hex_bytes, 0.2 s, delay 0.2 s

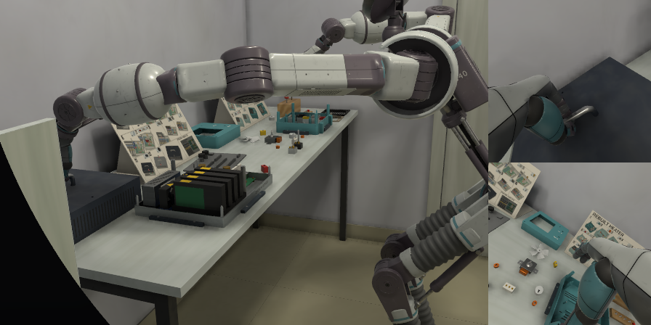R 249 312 2165, 0 100 0, -92 0 39, 119, tips 21 -28 143, 30 144 145, 6 145 145. L -529 436 1301, 0 100 -1, 92 0 -39, 0, tips 21 -49 152, 26 -65 154, 6 -64 153. Base. Camera 1325, -1 29 96, 100 4 0

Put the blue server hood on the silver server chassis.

80080080080080080000080080080080080080080080080080383769480280F802FFF800800800800800800800800800805801800
